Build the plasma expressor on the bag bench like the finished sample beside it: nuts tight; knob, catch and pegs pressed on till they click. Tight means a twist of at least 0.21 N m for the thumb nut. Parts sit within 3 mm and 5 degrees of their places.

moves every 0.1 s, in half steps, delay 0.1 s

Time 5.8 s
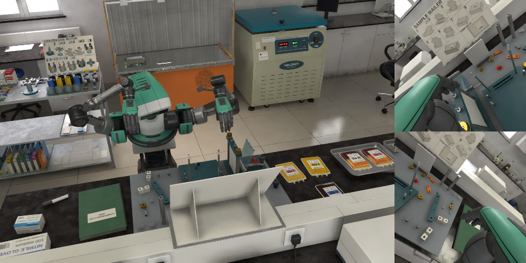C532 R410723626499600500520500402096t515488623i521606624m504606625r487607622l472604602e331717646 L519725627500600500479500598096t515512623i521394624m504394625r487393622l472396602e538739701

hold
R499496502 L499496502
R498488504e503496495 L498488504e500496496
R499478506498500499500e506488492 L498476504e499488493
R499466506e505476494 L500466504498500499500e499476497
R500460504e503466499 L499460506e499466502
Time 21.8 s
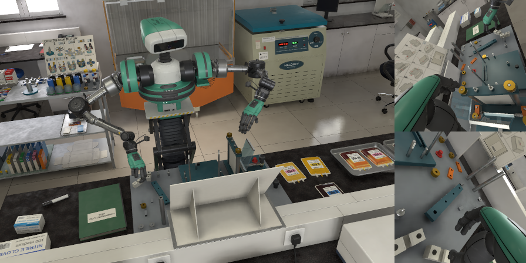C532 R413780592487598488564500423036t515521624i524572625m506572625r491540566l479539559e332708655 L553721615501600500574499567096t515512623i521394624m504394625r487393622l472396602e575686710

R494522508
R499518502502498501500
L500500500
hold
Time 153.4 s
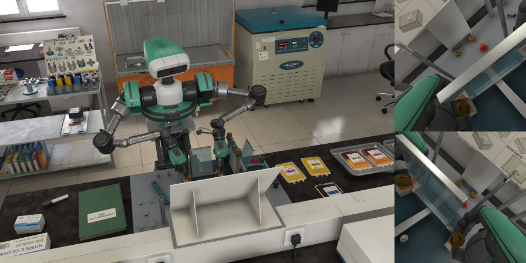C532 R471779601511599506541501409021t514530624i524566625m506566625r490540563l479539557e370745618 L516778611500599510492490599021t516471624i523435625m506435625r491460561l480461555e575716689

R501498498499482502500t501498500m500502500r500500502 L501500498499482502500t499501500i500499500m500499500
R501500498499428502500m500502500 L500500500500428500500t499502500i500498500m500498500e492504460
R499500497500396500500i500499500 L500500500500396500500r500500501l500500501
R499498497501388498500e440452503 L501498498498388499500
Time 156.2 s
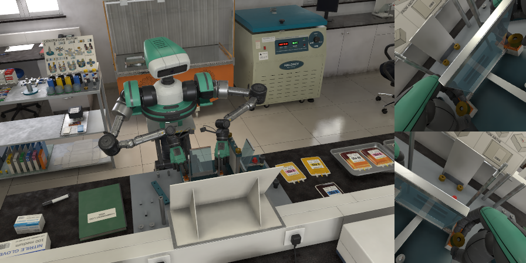C532 R471779601512599504527500404024t514528624i524566625m506566624r490540563l479539556e373746618 L516778611501600510506490599023t516473624i523434625m506434625r490460562l479460557e575716692

R499498497500384500500i500499500 L500500500498386499500e478520416
R502496496501396498500t501500500i500497500m500501500r500500503l500500503e462448491 L500500500500396500500i500502501m500503501r500500503l500501502
R502496496502436496500t501504499i499499500m500499500 L501500498501436498500t500495499i500501500m500501500
R501498498501488498500t501509498i499498499m500496499r500501500l500501500 L500498500501488498500t501490498i500503499m500503499r500499500l501500500
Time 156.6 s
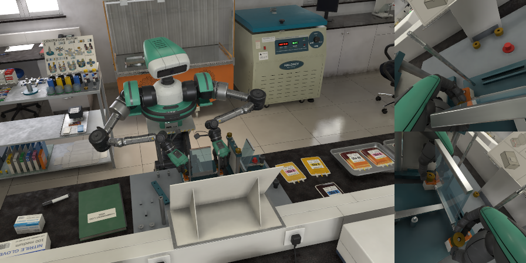C532 R471779601506599510584501445024t515528624i524566625m506567625r490540564l479539557e363738618 L516778611494600507440491580025t515473624i524434625m506433625r490460563l478460558e572720679

R498502504500550500500t501514497i499497499m500494499r500500497l501500497e510534512 L499500502501550498500t501484496i499505498m500504498r500500497l501499497
R498500504500596500500t500512497m500496499l501500497 L500500500500596500500t502485496r500500497
R501500503500620500500t501512497i499495499m500496499r500500497l501500498 L500498500500620500500i499505498m500506498r500500497
R502500501498616499500t502511497m500495498r500500497l500500498e576538488 L501498498499616502500t500487497i499506499r500500497l500500498
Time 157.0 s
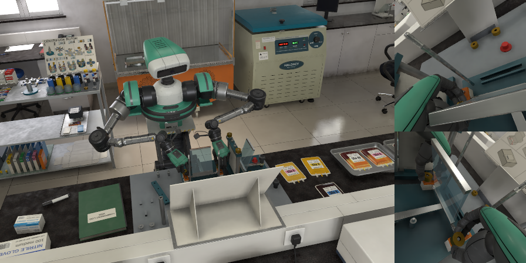C532 R470779601508599509570501429021t515530624i523566625m506566625r490540563l479539556e364741619 L516778611497600509458490590021t515471624i523435625m506434625r490460563l479460556e573719683

R500498500498578499500t503512497i499493499m500494498l500500498 L501498498499576502500l500500498
Rr500500497l500500498 L499498497497534501500r500500497l500499498
L499498497
Rt503513496i499495498r500501497l500501498 Lt498486496m500504499r500499497l500499498
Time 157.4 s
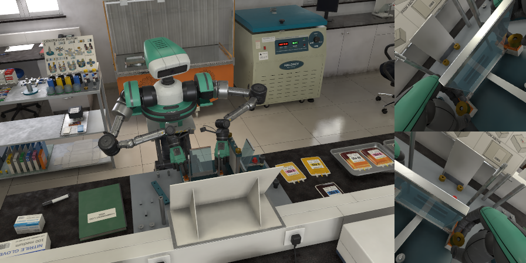C532 R471779601513599503523500403021t515530624i523565625m507565624r491540560l479539554e374747617 L516778611501600510511490599021t516471624i523435625m506435624r490460559l479460554e575716692

Rt502509498i500497499m499497499
R501500498500502500500t501505499i500498500m500499500r500500499 Lt499493498i500502499m500502499r500500499
Rt499500500i500500501m501500500r500499501l500499501 Lt501500500i500501500m500500499r500501501l500500501
R501500498500478500500t500499500i500501500m501501500 L501500498502478501500t500501500i500499500m500499500
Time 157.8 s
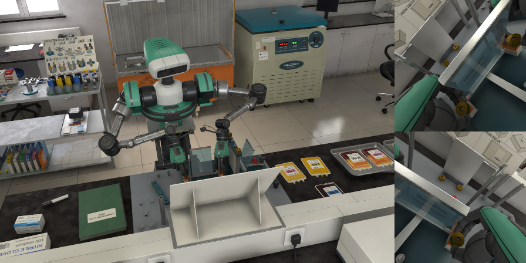C532 R471779601512599503523500403021t515529624i524566625m506565625r491541557l479540552e375747617 L516778611501600509512491599021t516471624i523435625m506435625r490459557l478459552e575716692

R501500498499434502500t500499500i500502500m500502500r500500501e449468503 L501500498502436501500t500501500i500498500m500498500
R501500498502400501500t500499500 L500500500500400500500t500501500i500498500m500498500r500500501
R499500497502388501500m500501500 L500500500498388499500e480518422
R501498498501394498500t500501500i500497500m500498501r499500508l501500506e462452496 L500500500499394497500t499498500i500502500m500502501r500500508l501502507
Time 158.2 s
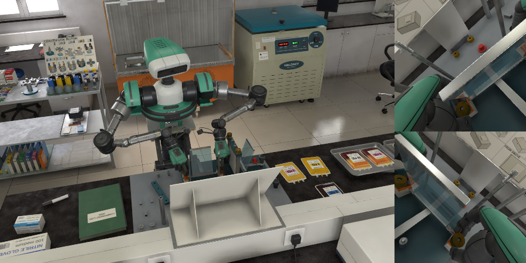C532 R471779601509599507556501417026t515527625i524567626m507567625r491540558l478539553e367742618 L516778611497600509476490596025t516474625i524433625m506433625r490460558l478459553e574718687

R501496498500430496500t500505499i500497499m500499500r499500507 L500498500501430498500t499495499i500501500m500500501l501502506
R501498498500476496500t501510498i499495499m499496499r499501504l500500503 L500498500501476498500t500490498i500503500m500502500r499499504l501501503
R499500502500540500500t501515496i499493498m499495497r500501497l500501498e506530510 L502500501502540501500t501486496i499504499m500504498r499499498l500500498
R498500504500590500500r500500497 L500500500500590500500t501485496i499505499m500505498r500500497
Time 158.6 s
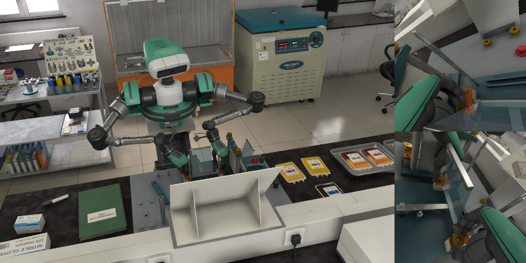C532 R471779600506599511588500453023t515528624i524566625m506566625r490540565l479539559e362736617 L516778610494600507433491573023t515472625i524435625m506433625r490460565l479461559e571721676

R500500504500618500500t501514496i499492498m500495498r500500497l501501498 L502500501500618500500t501485496i499506498m500506498r500500497l501500497
R502498501500620500500t502511497i499493498m500495499r500500498l500500498 L500498500500620500500t500488497i500505499m500505499l501500498
R502498501498586499500t501504499i499497499m500498499r500500499l500500499 L501498498499586502500t500495499i500502500m500502500r500499500l500499500
Rt501500500i500501500m500501500r500500501l500500501 Lt499501500i499500500m500499500r500500502l500500501
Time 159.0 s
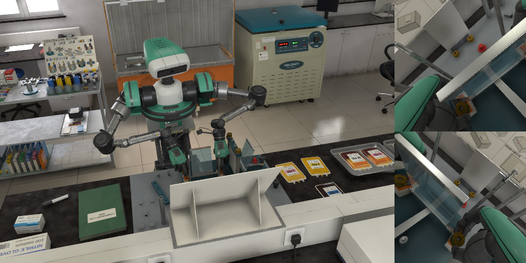C532 R471779601511599506539501408021t514530624i524566625m506566624r490540561l479540555e370745618 L516778611500599511494490599021t517470624i523435625m506434625r490460562l479461555e575717690

R501498498499476502500t501499500i500502500 L501500498497476501500t499501500i499499500
R499500497501424503500t501499500i500502500m500502500 L500500500500424500500t499501500i500498500m500498500e493506461
R499500497502392501500 L500500500500392500500l500500501
R499500497501384498500m500499500e441448501 L501498498501384498500
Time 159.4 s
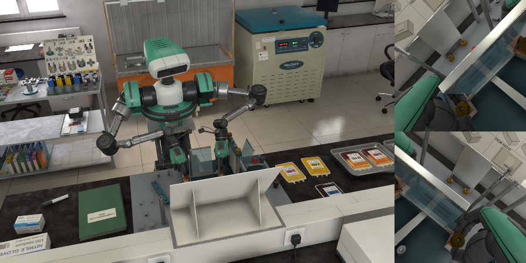C532 R471779601510599505544500410025t514527624i524567625m506567624r490540562l479540556e370745618 L516778611498600510489490599025t516473625i523434625m506433625r490460563l479461556e575717689

R502496496499402497500t501502500i500497500m500497501r500500504l500499503e465448493 L500500500499404497500t499498500m500501500r500500503l500500503
R502496496499444497500t501505499i499498500m500499500r500500503 L500498500499446497500t499493498i500503499m500502499r500500502l500500502
R500498500501500498500t501511498i499496499m500498499r500501500l501500500e500508504 L502500501501502498500t500487497i500506499m500505499r500499499l500500499
R498502504503562499500t501515496i499495498m500497498r500500497l501501497e511540513 L502500501502562501500t501484495i499507498m500506498r500500497
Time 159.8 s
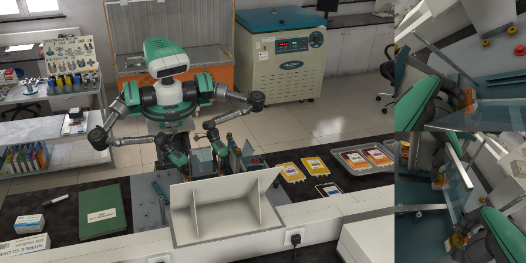C532 R471778600505599510589500454024t515527624i524566625m506566625r490540565l478539559e362736617 L516778610494600506433492574024t515473625i523433625m506433625r490460566l479461559e571720676

R498500504500604500500r500500497 L500500500502602501500t501485496r500500497l501499497
R501500503500622500500i499493498m500495498r500500497l500500498 L500500500500620500500r500500497l501499498
R502498501498610499500t502508498i499495499m500496499r500500499l500500499e575534490 L500498500497610501500t500491498i500504499m500503499r500500499
R501498498498568499500t500502500i500499500m500499500r500500501l500500501 L501498498497570501500t500498500i500501500m500501500r500500501l500501501
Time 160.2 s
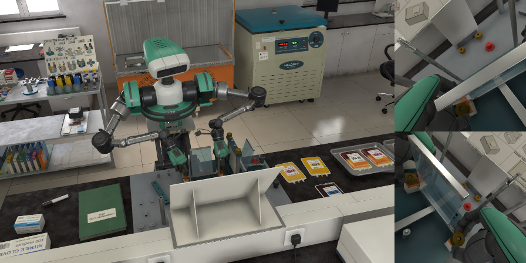C532 R470779601510599507550501414021t514531624i524566625m506566624r490541562l479540556e368745619 L516778611499599510482490598021t516470624i523435625m506434624r490460562l479460556e575717687

R501498498497514501500t500499500i500501500m500501500 L501498498499516502500t500501500i500499500m500499500
R501500498499454502500t501499500i500502500m500502500 L501500498500454500500t499501500m500498500
R499500497502410501500e436460503 L501500498500410500500t499501500i500499500l500500501
R499500497502388501500 L501500498500388500500e484518426
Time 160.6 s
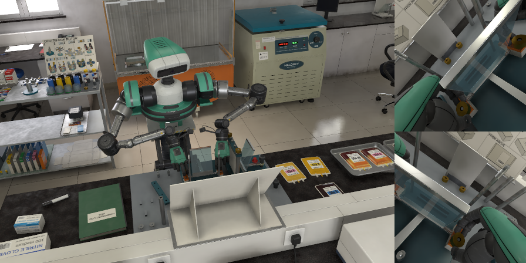C532 R471779601511599504535500406024t514528624i524567625m506567624r490540563l479540556e372746618 L516778611500599510499490599024t517473625i524434625m506433625r490460563l479461557e575717691

R500498496501386498500m500500501r500500503l500499503 L500500500500386500500t499499500i500498501m500500501r500500503l500500503
R502496496499418497500t501501500i500501501m500501501e476460494 L500498500499418497500t499496499i500499500
Rt501507499i500498500m500498500r500500502l500499501 Lt500491498i500503500m500502500r500500501l500500501
R499498502501528498500t501513497i499495499m500496498r500500497l501500498e503520508 L500500500501528498500t502486496i499506498m500505498r500500497l501500497
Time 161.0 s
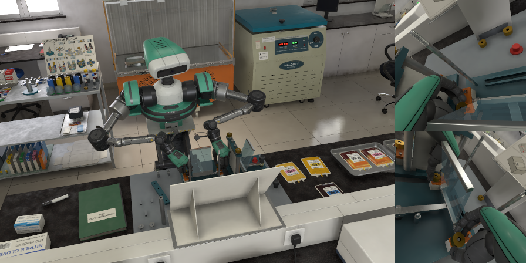C532 R471779600505599511587501451026t515527624i524568625m506568625r490540565l478539559e363737618 L516778611494600507435491575026t515474625i524432626m506432625r490460565l479461559e571720677

R499500502500582500500t501515496i499494498m500494498r500500497 L500500500502582501500t502484496i499506499m500505498l501500497
R501500503500614500500r500500497l501501497 L500500500502614501500i499505499m500505498r500500497
R502500501498622499500i499494499r500500498 L500498500499624502500r500500498l500500498
R502498501498596499500t501506499i500497500m500498500r500500499l500500499e569528489 L501498498497596501500t500494498i500503499m500502499r500500499l500500499
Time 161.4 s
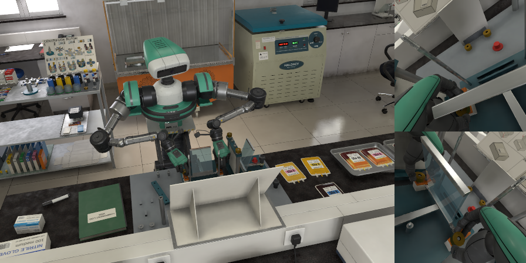C532 R470779601509599508561501421021t514530624i523567625m506566624r490540562l479539557e366742619 L516778611497599510469490595021t516470624i523434625m506434625r490460562l479461557e574718685

R501498498498552499500t501500500i500501500m500501500r500500501l500499501 L501498498497550501500t499501500i500501500m500501500r500500501l500500501
R500498496500490500500t501499500i500502500m500501500 L499500497499488502500t499502500i500499500m500499500
R499500497500432500500 L501500498500434500500m500498500
R499500497500398500500i500501500m500501500l500500501 L500500500500400500500e488512440
